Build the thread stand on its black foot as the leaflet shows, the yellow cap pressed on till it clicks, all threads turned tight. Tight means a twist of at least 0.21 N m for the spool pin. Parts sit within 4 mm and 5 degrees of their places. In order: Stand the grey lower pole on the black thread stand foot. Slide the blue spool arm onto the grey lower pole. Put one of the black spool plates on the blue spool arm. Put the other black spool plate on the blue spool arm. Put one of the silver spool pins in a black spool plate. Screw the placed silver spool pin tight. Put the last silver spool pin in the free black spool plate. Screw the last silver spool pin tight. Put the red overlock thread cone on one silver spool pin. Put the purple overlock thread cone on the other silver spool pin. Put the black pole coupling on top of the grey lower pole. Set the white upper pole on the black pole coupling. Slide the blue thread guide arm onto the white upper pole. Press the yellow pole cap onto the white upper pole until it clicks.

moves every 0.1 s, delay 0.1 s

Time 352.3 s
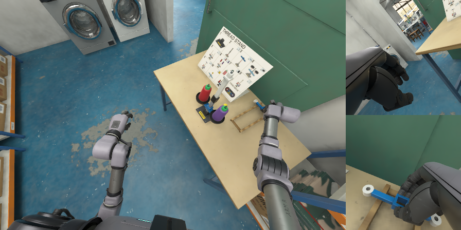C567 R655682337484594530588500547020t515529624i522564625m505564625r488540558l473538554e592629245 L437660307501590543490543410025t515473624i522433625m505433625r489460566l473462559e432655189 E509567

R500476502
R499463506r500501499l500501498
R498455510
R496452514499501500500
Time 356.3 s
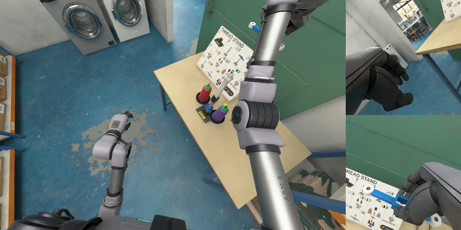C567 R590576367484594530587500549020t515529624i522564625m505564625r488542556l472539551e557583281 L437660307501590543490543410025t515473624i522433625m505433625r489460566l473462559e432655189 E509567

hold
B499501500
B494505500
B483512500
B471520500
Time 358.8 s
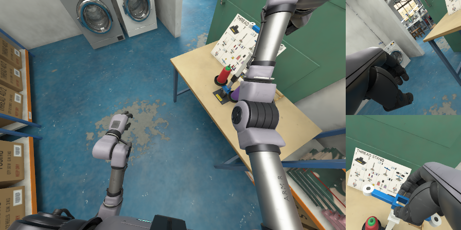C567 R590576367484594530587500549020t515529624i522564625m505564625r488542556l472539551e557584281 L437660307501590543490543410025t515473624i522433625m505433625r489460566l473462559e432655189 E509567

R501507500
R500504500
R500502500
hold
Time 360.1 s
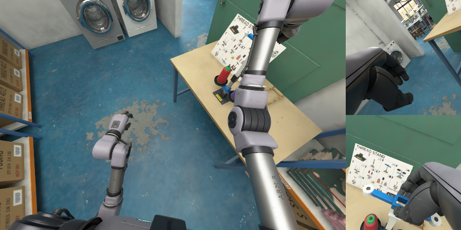C567 R591584367484594529587499550020t515529624i522564625m505564625r488542556l472539551e557590280 L437660307501590543490543410025t515473624i522433625m505433625r489460566l473462559e432655189 E509567

hold
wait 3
R501499501
hold
hold
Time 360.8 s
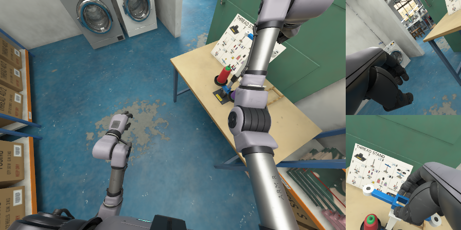C567 R591584367484594529587499550020t515529624i522564625m505564625r488542556l472539551e557590280 L437660307501590543490543410025t515473624i522433625m505433625r489460566l473462559e432655189 E509567

hold
R500500500500499500500
R499501499
R500502499
R500504500
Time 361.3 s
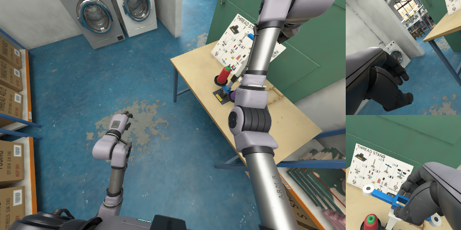C567 R591584367484594529586499550020t515529624i522564625m505564625r488542556l472539551e557590280 L437660307501590543490543410025t515473624i522433625m505433625r489460566l473462559e432655189 E509567

R500505500
R500505500
R500505500
R500505500
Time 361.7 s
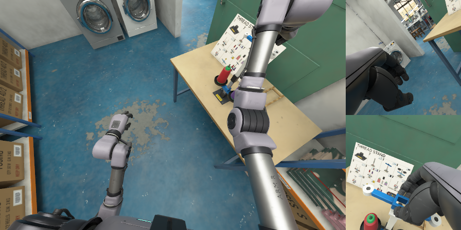C567 R591586367484594529586499550020t515529624i522564625m505564625r488542556l472539551e557592280 L437660307501590543490543410025t515473624i522433625m505433625r489460566l473462559e432655189 E509567

R500505500
R500504500
R500504500
R500505500
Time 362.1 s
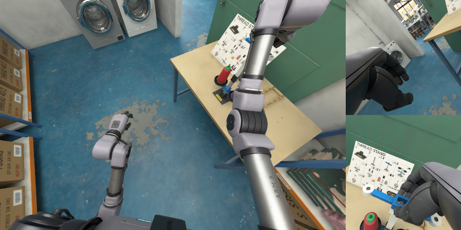C567 R591588367484594529586499550020t515529624i522564625m505564625r488542556l472539551e557594279 L437660307501590543490543410025t515473624i522433625m505433625r489460566l473462559e432655189 E509567

R500505500
R500505500
R500505500
R500505500
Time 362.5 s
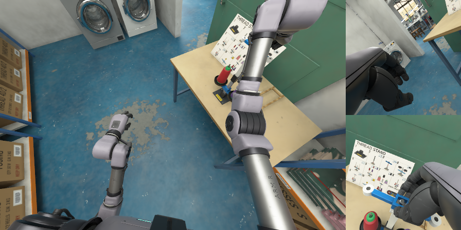C567 R591591367484594529586499550020t515529624i522564625m505564625r488542556l472539551e557595279 L437660307501590543490543410025t515473624i522433625m505433625r489460566l473462559e432655189 E509567

R500504500
R500504500
R500504500
hold
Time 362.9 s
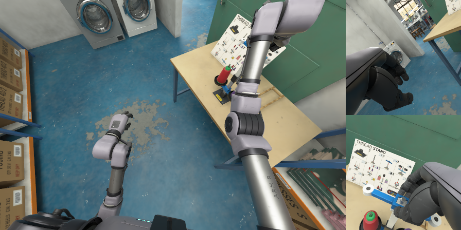C567 R591593367484594529586499550020t515529624i522564625m505564625r488542556l472539551e556597279 L437660307501590543490543410025t515473624i522433625m505433625r489460566l473462559e432655189 E509567

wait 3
R500501500t502516495i499492498m500491496
Rt499500500i500499500m500499500
Rt500499500i500501500m500501500
hold
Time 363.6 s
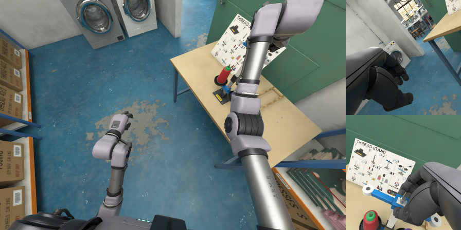C567 R591593367484594529586499550022t515527624i522565625m505564625r488542556l472539551e556597278 L437660307501590543490543410025t515473624i522433625m505433625r489460566l473462559e432655189 E509567

Rt500501500i500501500m500501500
Rt500500499i500501500m500501500
Rt500496500i500505500m500505500
Rt500494500i501507500m500506500r500499505l500499504
Rt500496500i500505500
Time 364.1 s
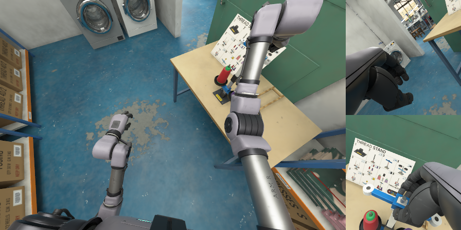C567 R591593367484594529586499550029t515524624i522569625m505569625r488542556l472539551e556597278 L437660307501590543490543410025t515473624i522433625m505433625r489460566l473462559e432655189 E509567

Rt500499500i500501500r500499505l500499505
Rr500499505l500499505
Rr500499505
hold
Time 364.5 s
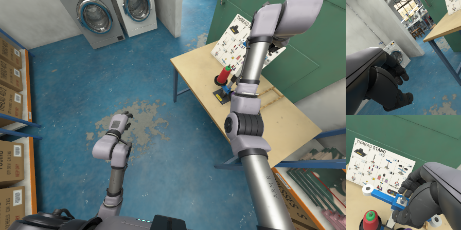C567 R591593367484594529586499550035t515522624i523572625m505572626r489540564l473538558e556597278 L437660307501590543490543410025t515473624i522433625m505433625r489460566l473462559e432655189 E509567

Rl500500501
hold
R500497500t500498500i500502500m500502500
R500492499
R501487498t500497500i500503500m500503500
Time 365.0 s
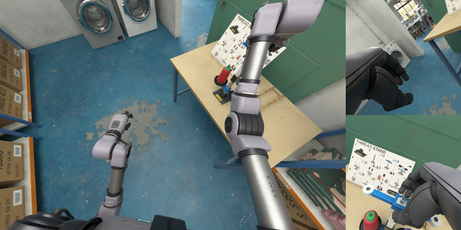C567 R591592367484594529586499550036t515521624i523573625m505573626r489540566l473538559e556597279 L437660307501590543490543410025t515473624i522433625m505433625r489460566l473462559e432655189 E509567

R502484498
R502483499
R501484498
R500488498
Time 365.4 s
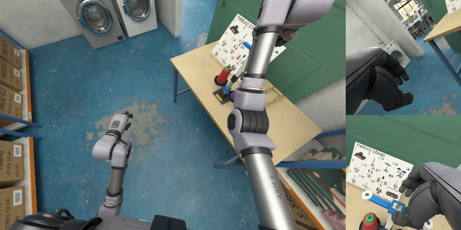C567 R591585366484594529586499550041t515519624i523575625m505575626r489540566l473538559e557593280 L437660307501590543490543410025t515473624i522433625m505433625r489460566l473462559e432655189 E509567

R500494499
hold
hold
hold
B503501501
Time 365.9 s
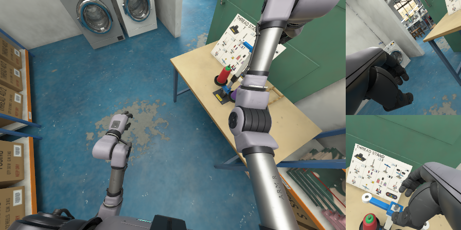C567 R591583366484594529586499550041t515519624i523575625m505575626r489540566l473538559e557590280 L437660307501590543490543410025t515473624i522433625m505433625r489460566l473462559e432655189 E509567

B512504504
B524509507
B535513511
B545517514
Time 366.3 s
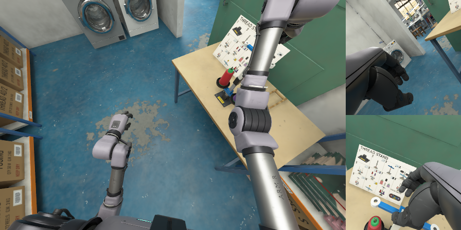C567 R592583366484594529586499550041t515519624i523575625m505575626r489540566l473538559e558590278 L437661307501590543490543410025t515473624i522433625m505433625r489460566l473462559e432655188 E509567

B553520516
B557521518
B557522518
B556521517
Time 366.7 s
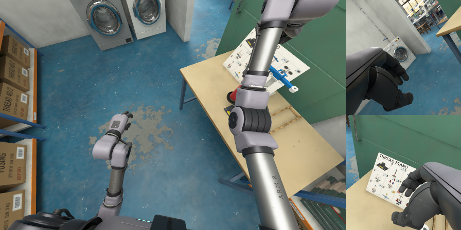C566 R591583366484594529586499550041t515519624i523575625m505575626r489540566l473538559e559590276 L437660307501590543490543410025t515473624i522433625m505433625r489460566l473462559e433655186 E509567

B551519516
B545517515
B536514512
B525509508
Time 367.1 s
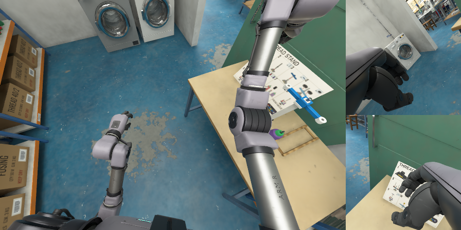C566 R591583366484594529586499550041t515519624i523575625m505575626r489540566l473538559e558590277 L437660308501590543490543410025t515473624i522433625m505433625r489460566l473462559e432655187 E509567

B512504504
hold
hold
hold
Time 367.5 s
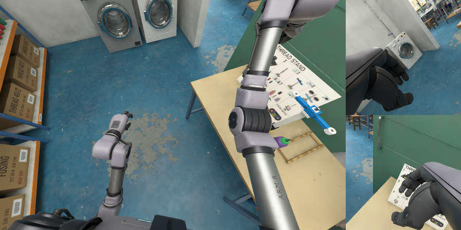C567 R591583366484594529586499550041t515519624i523575625m505575626r489540566l473538559e557590280 L437661307501590543490543410025t515473624i522433625m505433625r489460566l473462559e432655190 E509567

hold
hold
hold
hold
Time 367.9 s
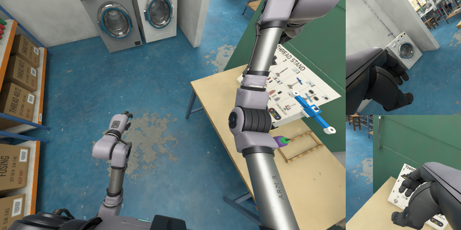C567 R591583366484594529586499550041t515519624i523575625m505575626r489540566l473538559e557590280 L437660307501590543490543410025t515473624i522433625m505433625r489460566l473462559e432655189 E509567

R511495497498496499500t500499500i500501500
R523491495497491498500
R529490493497489498500
R529492492497489498500m500501500
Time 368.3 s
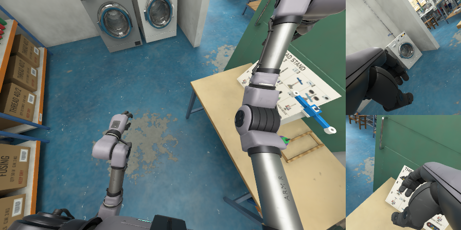C567 R598581364483595525582499558042t515518624i523576625m505575626r489540566l473538559e561588280 L437660307501590543490543410025t515473624i522433625m505433625r489460566l473462559e432655189 E509567

R529492490498488498500
R529495490499487498500
R530496489499487499500
R530497488499487499500t500499500i500501500
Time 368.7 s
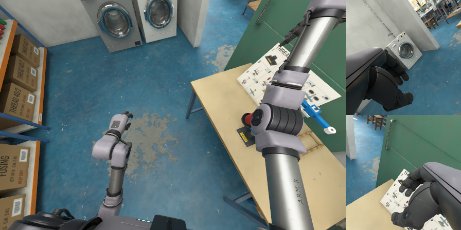C567 R611578360482597519569499572043t515518624i523576625m505576626r489540566l473538559e572585278 L437660307501590543490543410025t515473624i522433625m505433625r489460566l473462559e432655189 E509567

R530498487500486499500
R530499486501486499500
R529500486502486499500
R529501485502485499500m500501500
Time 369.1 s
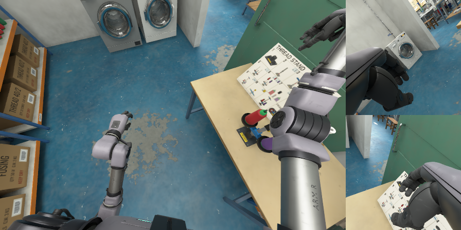C567 R624577354480597515553498585044t515517624i523577625m505576626r489540566l473538559e584582274 L437660307501590543490543410025t515473624i522433625m505433625r489460566l473462559e432655189 E509567

R528502483502485499500
R527503483503486499500
R527504482503485499500
R525505482503484498500t500499500i500501500
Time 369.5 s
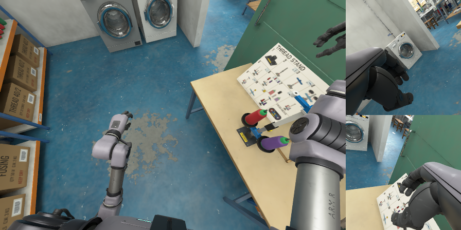C567 R636578347479597513532494595044t515517624i523577625m505577626r489540566l473538559e596581268 L437660307501590543490543410025t515473624i522433625m505433625r489460566l473462559e432655189 E509567

R524507481504485498500
R523509480504485497500
R521511480504485497500
R520514480504485497500t500499500m500501500
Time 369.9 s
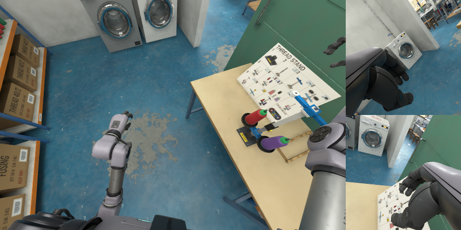C567 R646582338480597514508488599045t515517624i523577625m505577626r489540566l473538559e606581261 L437660307501590543490543410025t515473624i522433625m505433625r489460566l473462559e432655189 E509567

R517516480504486496500
R515518479504487495500
R512520480504488495500
R510522481504488495500i500501500
